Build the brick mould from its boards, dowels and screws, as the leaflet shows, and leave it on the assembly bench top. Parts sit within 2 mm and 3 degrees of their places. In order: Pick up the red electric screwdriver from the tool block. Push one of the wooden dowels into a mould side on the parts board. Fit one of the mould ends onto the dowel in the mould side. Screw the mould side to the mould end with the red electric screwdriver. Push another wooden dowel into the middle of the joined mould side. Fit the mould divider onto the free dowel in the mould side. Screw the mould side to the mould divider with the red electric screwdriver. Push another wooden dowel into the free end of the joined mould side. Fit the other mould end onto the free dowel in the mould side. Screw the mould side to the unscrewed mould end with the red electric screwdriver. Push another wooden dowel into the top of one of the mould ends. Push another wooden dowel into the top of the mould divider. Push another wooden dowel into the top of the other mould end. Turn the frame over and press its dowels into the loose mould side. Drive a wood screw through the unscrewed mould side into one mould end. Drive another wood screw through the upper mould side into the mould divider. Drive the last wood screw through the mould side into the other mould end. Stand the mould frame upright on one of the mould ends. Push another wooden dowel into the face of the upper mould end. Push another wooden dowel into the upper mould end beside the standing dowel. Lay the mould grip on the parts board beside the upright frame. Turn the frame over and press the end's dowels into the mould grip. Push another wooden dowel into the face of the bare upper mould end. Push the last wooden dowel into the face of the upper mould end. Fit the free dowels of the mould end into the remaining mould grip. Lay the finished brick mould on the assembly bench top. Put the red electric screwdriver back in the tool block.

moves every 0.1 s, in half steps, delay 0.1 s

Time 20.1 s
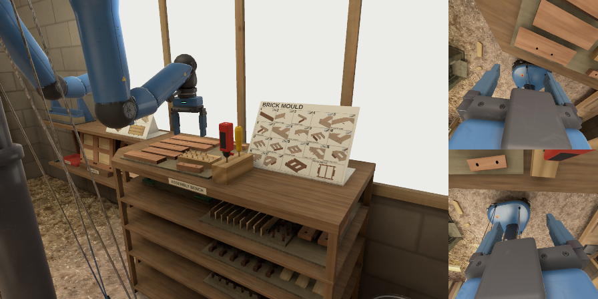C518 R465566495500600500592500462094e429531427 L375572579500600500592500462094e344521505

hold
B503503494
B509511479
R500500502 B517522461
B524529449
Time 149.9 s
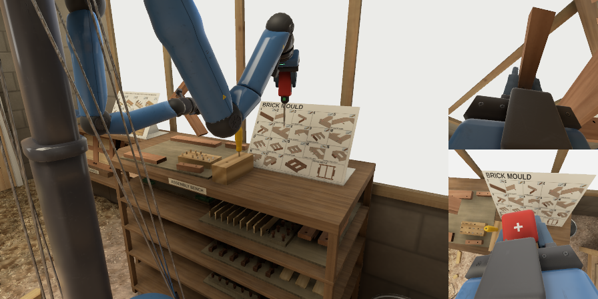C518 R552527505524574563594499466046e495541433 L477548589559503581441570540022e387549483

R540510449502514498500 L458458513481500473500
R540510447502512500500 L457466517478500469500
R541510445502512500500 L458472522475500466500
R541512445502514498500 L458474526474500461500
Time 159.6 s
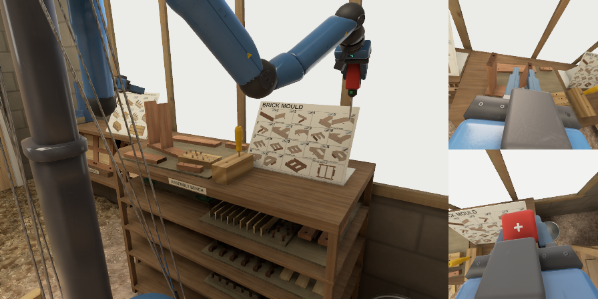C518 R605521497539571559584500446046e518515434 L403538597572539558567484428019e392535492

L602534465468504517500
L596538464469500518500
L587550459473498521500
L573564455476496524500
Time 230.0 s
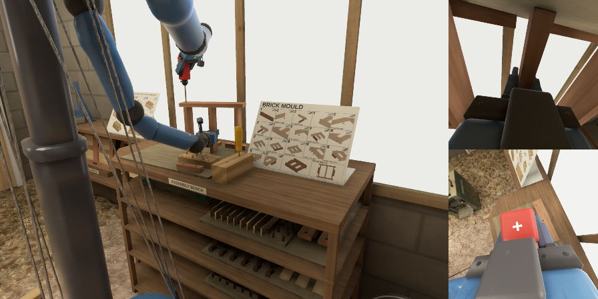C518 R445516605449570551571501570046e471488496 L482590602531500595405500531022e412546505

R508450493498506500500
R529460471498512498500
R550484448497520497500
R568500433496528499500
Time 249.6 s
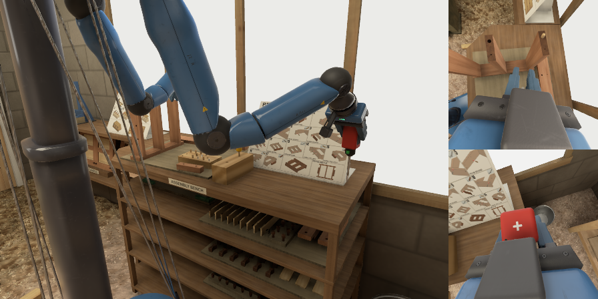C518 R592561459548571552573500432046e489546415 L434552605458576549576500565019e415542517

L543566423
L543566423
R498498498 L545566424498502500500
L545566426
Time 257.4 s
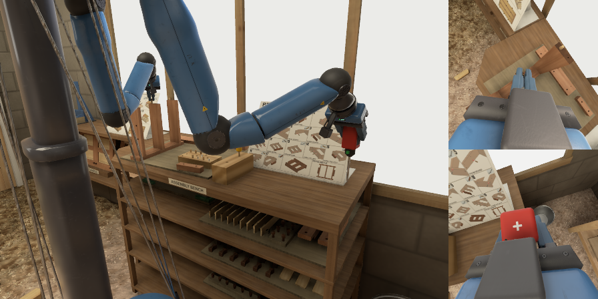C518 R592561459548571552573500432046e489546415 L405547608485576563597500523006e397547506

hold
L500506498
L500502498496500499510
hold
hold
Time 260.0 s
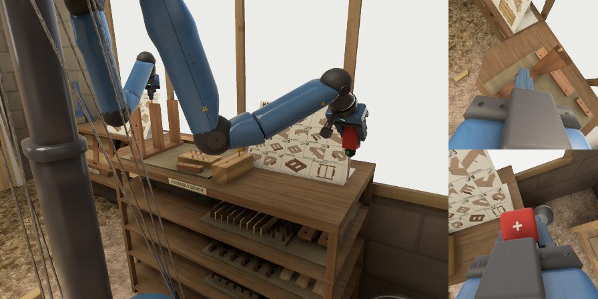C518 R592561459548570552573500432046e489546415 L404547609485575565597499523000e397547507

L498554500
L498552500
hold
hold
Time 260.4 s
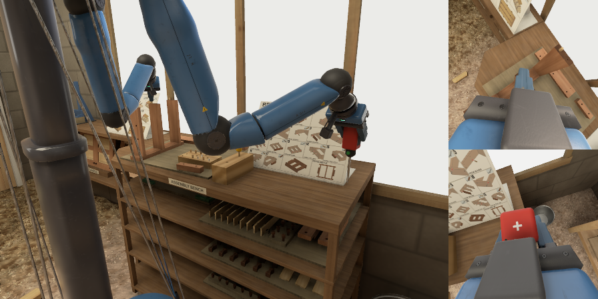C518 R592561458548570552573501432046e489546415 L404548609485573566597499523000e397547505

R485482523500496500500
R471466539500492500500 L498546502
R462456551498488500500 L498528502
R457454558498486500500 L498510502
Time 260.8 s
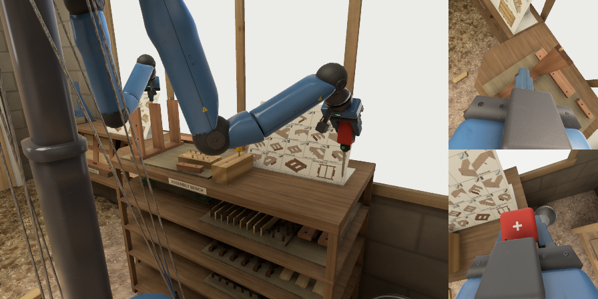C518 R587555464545570555577500436046e489546416 L404548609485574565597500523000e397547506

R459456555500488500500 L498488502
R469462540500490500500 L498472500
R482476519 L498472498
hold
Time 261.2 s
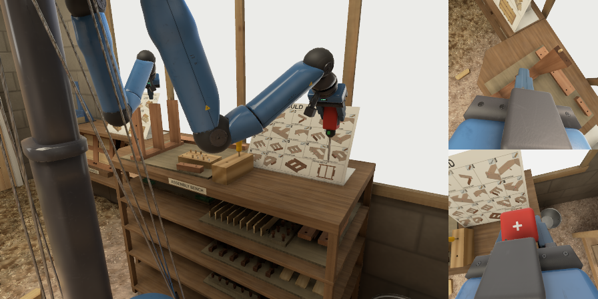C518 R580548473542571557581500441046e489546418 L404544609485577562597500523000e398547510

hold
hold
hold
hold
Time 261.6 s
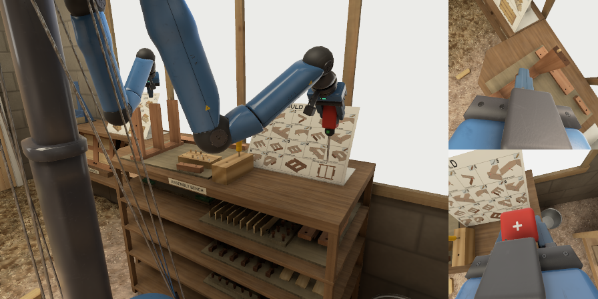C518 R580548473542571557581500441046e489546418 L404544609485577562597500523000e398546510

R500498502 L500502502
L500502502
R500498500
L498500500
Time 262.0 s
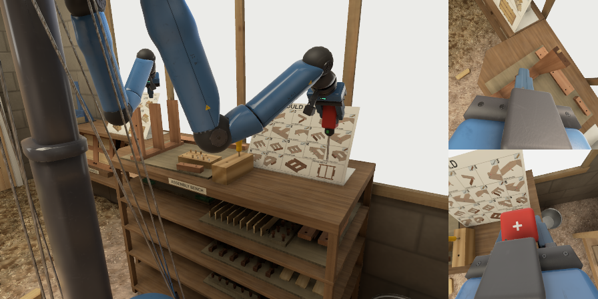C518 R580548473542571557581500441046e489545418 L404544609485577562597500523000e398546510

hold
R498498500
B499501500
B498505500
B495511500
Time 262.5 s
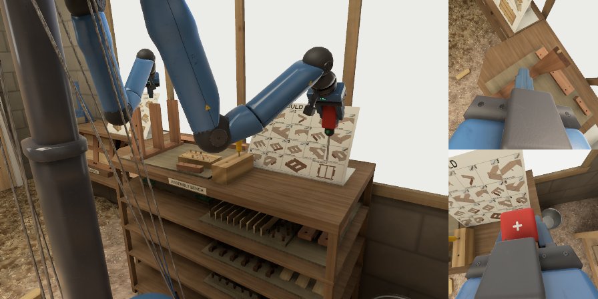C518 R580548473541571557581500441046e488545418 L404544609485577562597500523000e397546511

B492518500
B490524500
B488529501
B486533501
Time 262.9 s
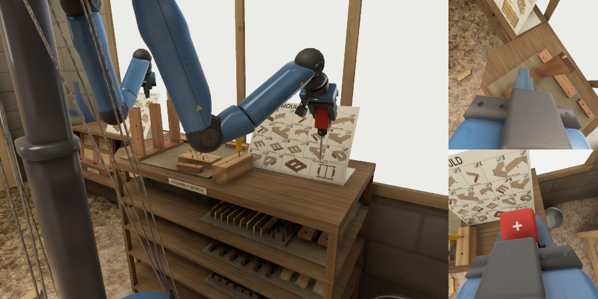C518 R572549477541571557581500441046e479545423 L396544613485577562597500523000e387546515

B484536500
B482539500
B481542500
B480545500
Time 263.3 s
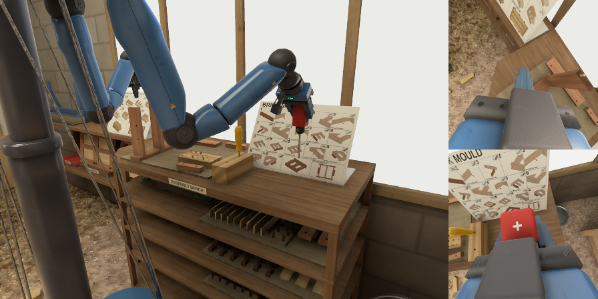C518 R555549485541571557581500441046e461545430 L379544620485577562597500523000e370546523

B480547500
B479547501
B479547501
B480546500
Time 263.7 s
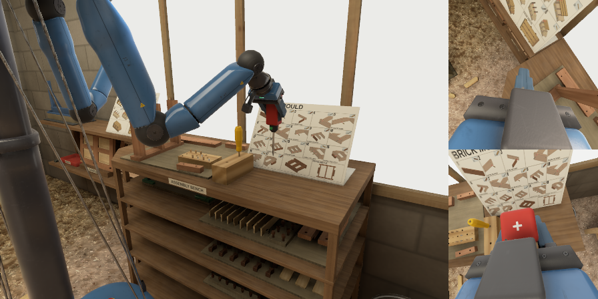C518 R534548494541571557581500441046e441545440 L357544630485577562597500523000e349546532

B481544500
B482541500
B483538500
B485535500
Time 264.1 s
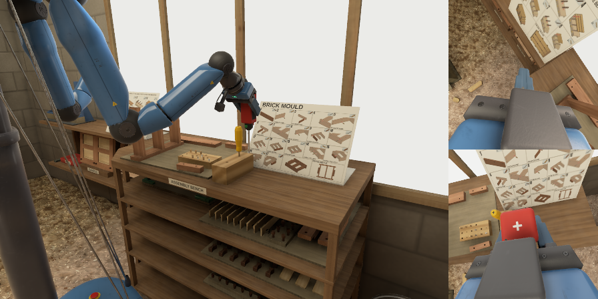C518 R515548503541571557581500441046e422545448 L338544638485577562597500523000e330546540

B486531501
B488526501
B491520500
B494515500
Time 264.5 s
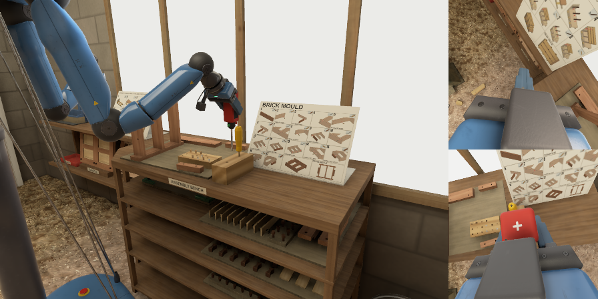C518 R501548509541571557581500442046e410546453 L324544644485577562597500523000e318546545

B496509500
B498504500
hold
hold
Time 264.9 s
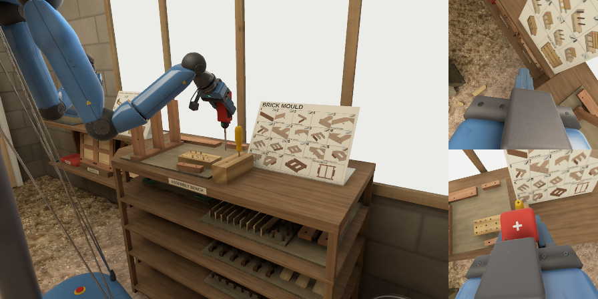C518 R498548510541571557581500441046e408546454 L321544645485577562597500523000e316546546

hold
hold
hold
L526504483498508500519
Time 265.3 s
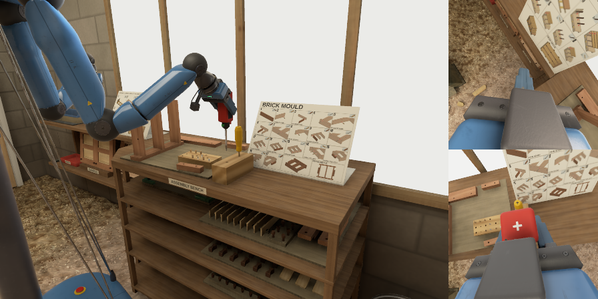C518 R499548510541571557581500442046e408545454 L322544645485577562597500523000e316546546

L557508463494518499500
L580512450492524500500
L592514442492528500500
L597514439492530498500
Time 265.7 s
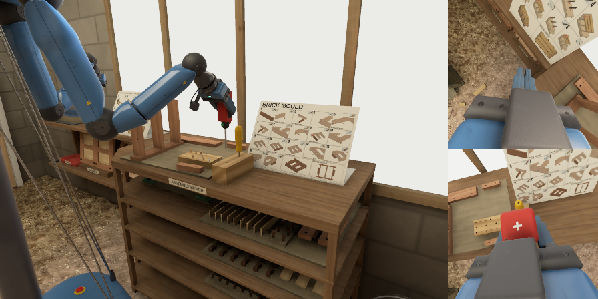C518 R499548510541571557581500441046e408545454 L335546637494580560600501509018e317547540

L597514439493530496500
L597516439493530496500
L597516439493530496500
L597516439495532497500
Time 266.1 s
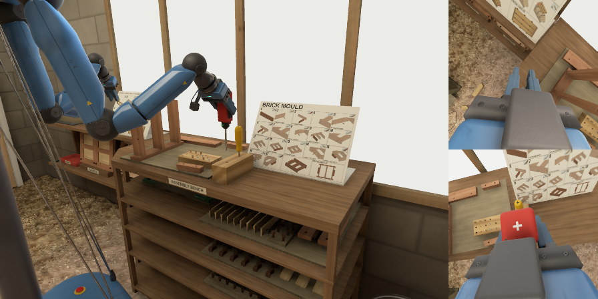C518 R499548510541571557581500442046e408545454 L357550623508583556599499487019e318548536

L600514438495532497500
L600514438497532497500
L600514438497532495500
L600514438497532495500
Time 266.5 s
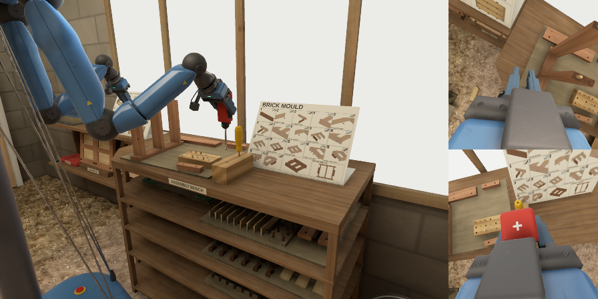C518 R499548510541571557581500441046e408545454 L379553610522584549593497464019e319548533

L599512440499532494500
L599512440499532494500
L600514438499530494500
L600516438502530492500
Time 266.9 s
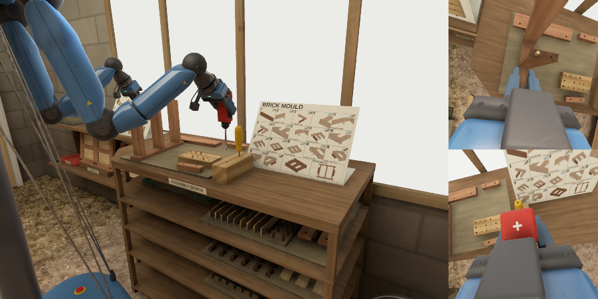C518 R499548510541571557581500442046e408545454 L400556597535584542582494443019e323548533

L598520437502532492500
L592528436504534493500
L590536436504534491500
L588544435504534491500
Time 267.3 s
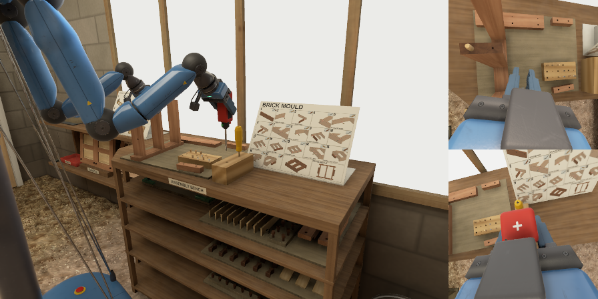C518 R499548510541571557581500442046e408545454 L421562583548581534566492425019e327547532

L583548436505534489500
L582548436505532489500
L582550436506532489500
L583550436509532488500
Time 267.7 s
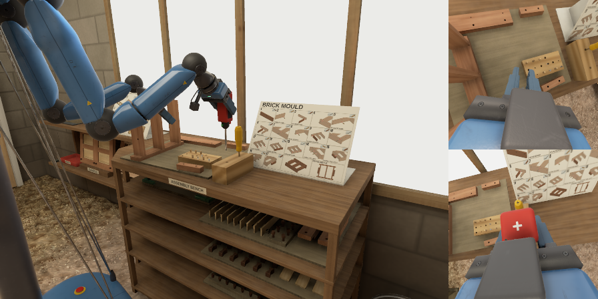C518 R499548510541571557581500441046e408545454 L440573569561576523545491411019e331547531

L583548438509532486500
L582548436509532486500
L581548438509530486500
L579548439509528486500
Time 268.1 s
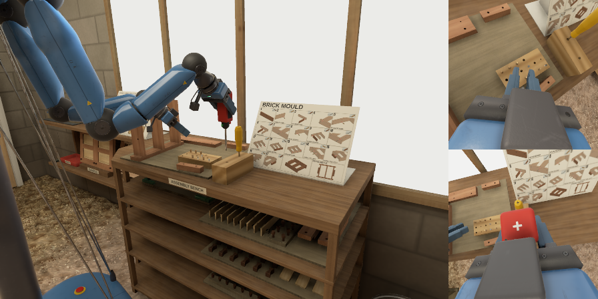C518 R499548510541571557581500441046e408545454 L458584555572568513522495402019e339544531

L572548444509526488500
L547550463506518491500
L524548483503510495500
L507530495
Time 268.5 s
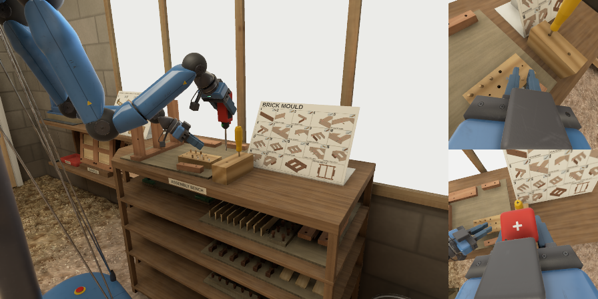C518 R499549510541571557581500442046e408546454 L471595544578562504506500400019e348541531

L500508500500500498500
hold
hold
hold
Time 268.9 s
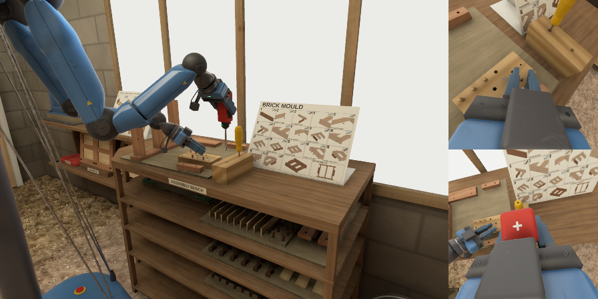C518 R499548510541571557581500442046e408545454 L471598544579561504505500400019e349541531

hold
hold
L500498500
L502498498
L503498497
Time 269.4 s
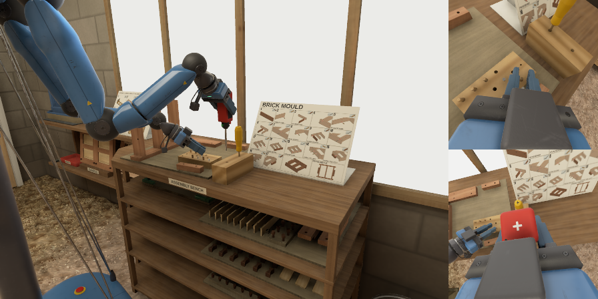C518 R499548510541571557581500442046e408545454 L472598544579562504505500400019e349541531

L500498498
hold
hold
L498512500
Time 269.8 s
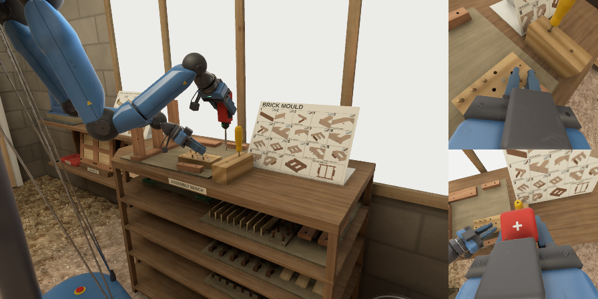C518 R499548510541571557581500442046e408545454 L472597544579562504505500400019e349540531

L496524499
L496524499
L498520500
L498512500
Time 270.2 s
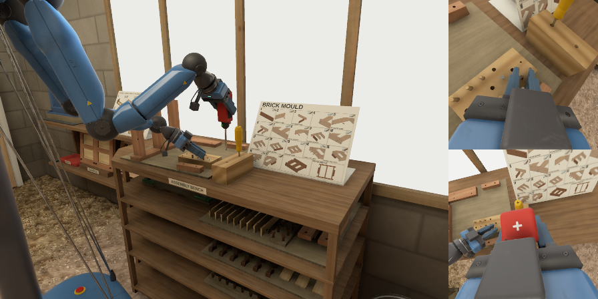C518 R499548510541571557581500442046e408545454 L471603544579562504505500400019e350540531

hold
hold
L498500500500502500481
hold
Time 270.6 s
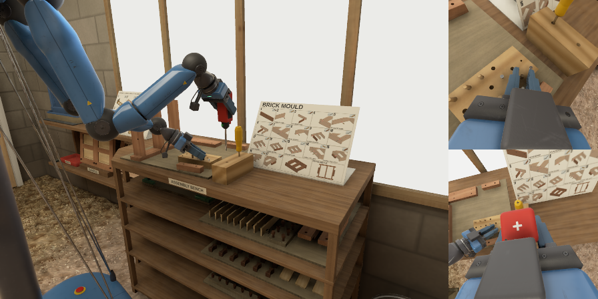C518 R499548510541571557581500442046e408545454 L471603544579562503504500400019e350540531

L500498502
hold
L500498500
hold
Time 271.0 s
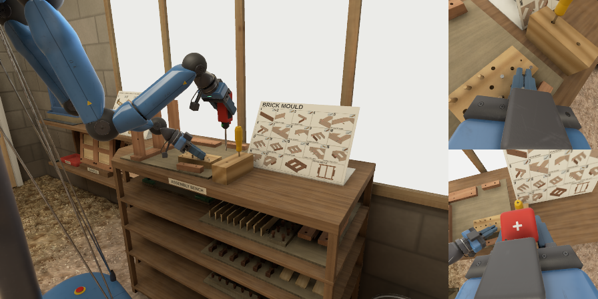C518 R499548510541571557581500442046e408545454 L471603544579562503504500400006e351540531

hold
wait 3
L500482500
L498464500
L493452503
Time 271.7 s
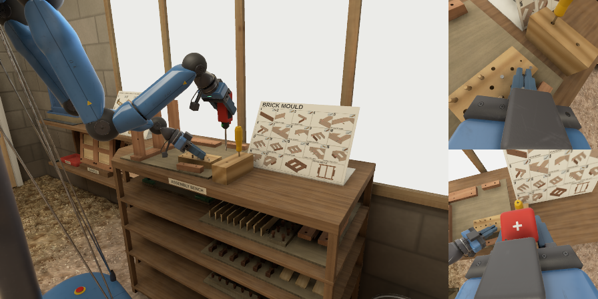C518 R499548510541571557581500442046e408545454 L471601544579562503504500400006e349540531

L484446507
L462442516498500500500
L439440526
L425438533498500500500
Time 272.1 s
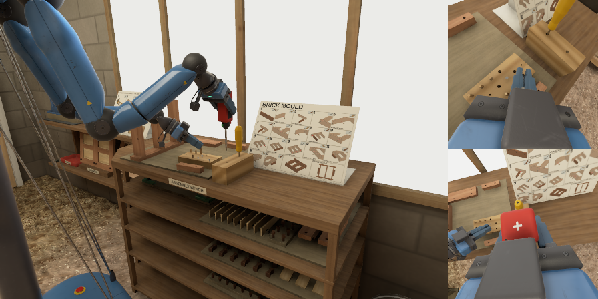C518 R499549510541571557581500442046e408545454 L465589546579562503504499400006e339544531

L419436535498498500500
L419436535496498499500
L421436534
L421436534498500502500
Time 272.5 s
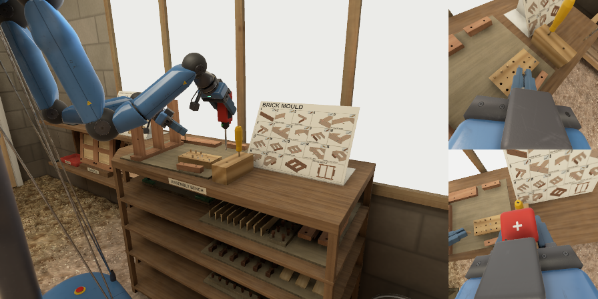C518 R499548510541571557581500442046e408545454 L448575554579561502505497400006e324548530

L421436536498500502500
L421436536
L419436535498500500500
L419436535496500499500
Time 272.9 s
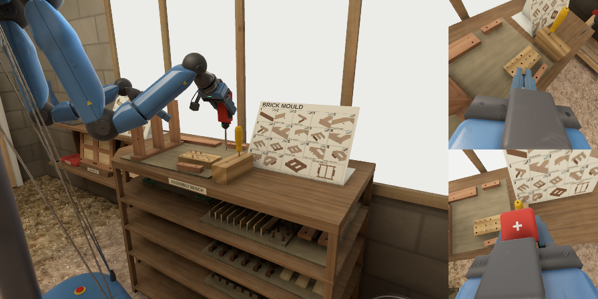C518 R499548510541571557581500442046e408545454 L430561561578562501505496400006e315549527

L421436536
L421436536498500502500
L418438537
L415448541502504500500
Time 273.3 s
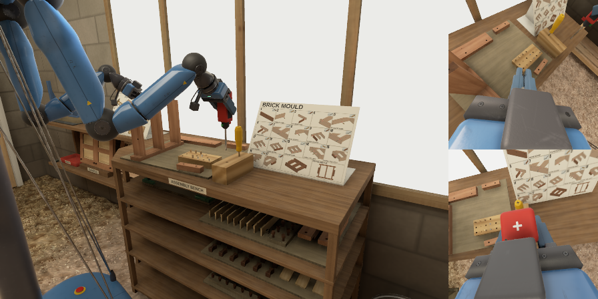C518 R499548510541571557581500442046e408545454 L412546569578562500505494400006e311549526

L413460542506510499500
L415476541508512500500
L426490537508510500500
L454514525504506499500
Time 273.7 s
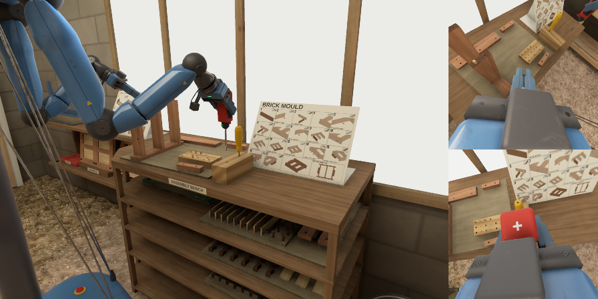C518 R499548510541571557581500442046e408545454 L394539578579562498498498400006e311549525

L481534512502504498500
L495528503
hold
hold
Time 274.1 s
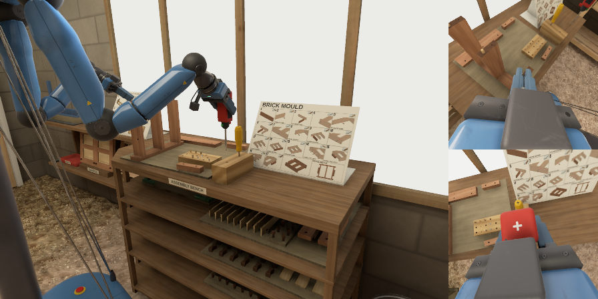C518 R499548510541571557581500442046e408545454 L390544580579561497496500400006e309549522

hold
hold
L494500499498500502500
L492500498496500501500
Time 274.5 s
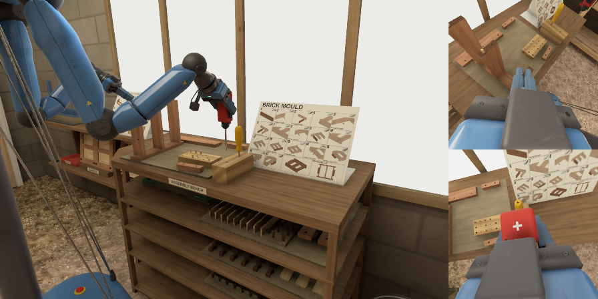C518 R499548510541571557581500442046e408545454 L389544580579562496496499400006e309549522

L494500499
hold
hold
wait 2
L498502500
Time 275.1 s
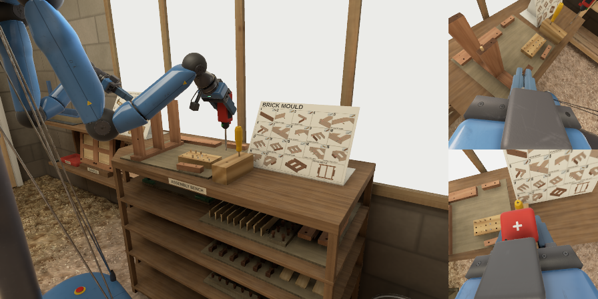C518 R499548510541571557581500442046e408545454 L389544580579562496496498400006e309549522

L498508498
L500512498
L500512500
L498512500
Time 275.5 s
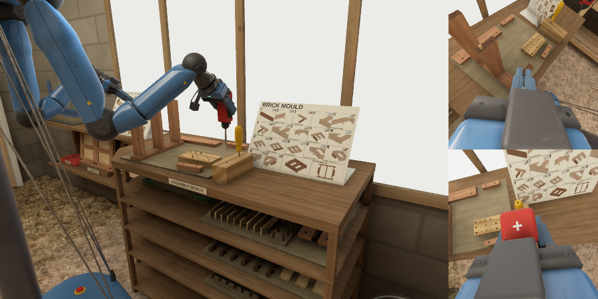C518 R499548510541571557581500442046e408545454 L389546580579561496496498400006e309549521

L498514500
L500512498
L500510498
hold
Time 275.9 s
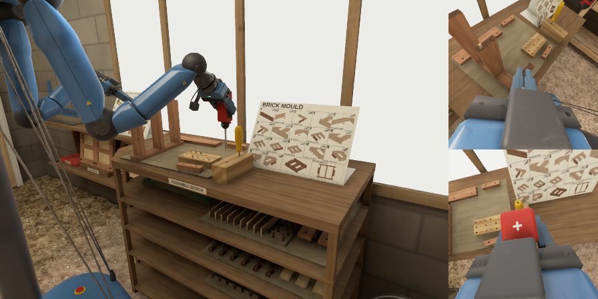C518 R498548510541571557581500442046e408545454 L388547580579561496496499400006e308549520

hold
L500506498
L500502498499500504510
hold
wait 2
